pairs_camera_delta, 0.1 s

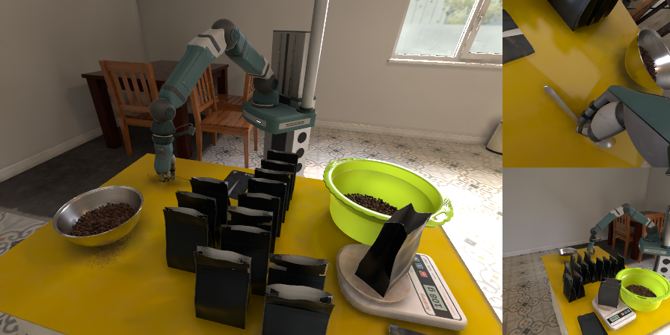R -286 29 855, -2 52 85, -19 83 -52, 0, tips 15 39 124, 20 51 125, 4 52 125. Camera 487, 3 -87 -50

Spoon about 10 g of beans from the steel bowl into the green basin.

position x=+0 y=-17 z=-13 rotation rx=-1.1 ry=+1.3 rz=+1.2 thumb thumb_x=+1 thumb_y=+13 thumb_z=-5 index index_x=+0 index_y=-9 index_z=-3 middle middle_x=+0 middle_y=-4 middle_z=-2
